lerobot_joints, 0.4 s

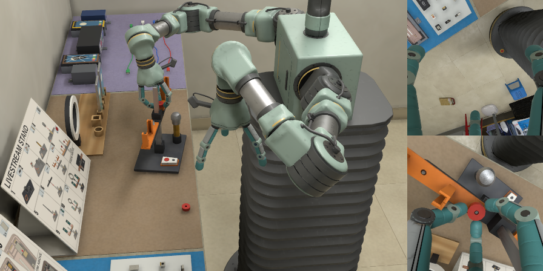R joints 80 39 -78 98 -134 129 107, 472 -208 982, -18 -1 -98, 8 100 -3, 27, tips 0 -21 145, 24 10 147, -14 10 144. L joints 120 73 -81 127 -119 149 -89, 303 350 1189, 0 0 -100, 0 -100 0, 142, tips 0 82 147, 71 -41 147, -71 -41 147. Torso joints 408. Base. Camera 433 1345 1959, -6 -81 -59, -100 8 -1
{"right_j1.pos": 80.2, "right_j2.pos": 39.1, "right_j3.pos": -78.0, "right_j4.pos": 98.1, "right_j5.pos": -134.4, "right_j6.pos": 129.0, "right_j7.pos": 107.5, "right_grip.pos": 19, "right_thumb_x.pos": 0.0, "right_thumb_y.pos": -21.1, "right_thumb_z.pos": 145.3, "right_index_x.pos": 24.1, "right_index_y.pos": 10.4, "right_index_z.pos": 146.9, "right_middle_x.pos": -14.2, "right_middle_y.pos": 10.2, "right_middle_z.pos": 143.9, "left_j1.pos": 119.6, "left_j2.pos": 72.7, "left_j3.pos": -81.1, "left_j4.pos": 127.1, "left_j5.pos": -119.3, "left_j6.pos": 148.6, "left_j7.pos": -89.0, "left_grip.pos": 100, "left_thumb_x.pos": 0.0, "left_thumb_y.pos": 82.0, "left_thumb_z.pos": 146.6, "left_index_x.pos": 71.1, "left_index_y.pos": -41.0, "left_index_z.pos": 146.5, "left_middle_x.pos": -71.1, "left_middle_y.pos": -41.0, "left_middle_z.pos": 146.5, "t1.pos": 407.5, "forward.pos": 0.0, "left.pos": 0.0, "turn_left.pos": 0.0}

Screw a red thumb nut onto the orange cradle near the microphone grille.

{"right_j1.pos": 80.1, "right_j2.pos": 41.2, "right_j3.pos": -78.0, "right_j4.pos": 101.3, "right_j5.pos": -132.2, "right_j6.pos": 124.5, "right_j7.pos": 97.1, "right_grip.pos": 27, "right_thumb_x.pos": 0.0, "right_thumb_y.pos": -27.3, "right_thumb_z.pos": 146.3, "right_index_x.pos": 24.1, "right_index_y.pos": 13.4, "right_index_z.pos": 146.9, "right_middle_x.pos": -22.6, "right_middle_y.pos": 13.7, "right_middle_z.pos": 146.6, "left_j1.pos": 119.6, "left_j2.pos": 72.7, "left_j3.pos": -81.1, "left_j4.pos": 127.0, "left_j5.pos": -119.3, "left_j6.pos": 148.6, "left_j7.pos": -89.0, "left_grip.pos": 100, "left_thumb_x.pos": 0.0, "left_thumb_y.pos": 82.0, "left_thumb_z.pos": 146.6, "left_index_x.pos": 71.1, "left_index_y.pos": -41.0, "left_index_z.pos": 146.5, "left_middle_x.pos": -71.1, "left_middle_y.pos": -41.0, "left_middle_z.pos": 146.5, "t1.pos": 407.5, "forward.pos": -0.1, "left.pos": 0.0, "turn_left.pos": 0.0}
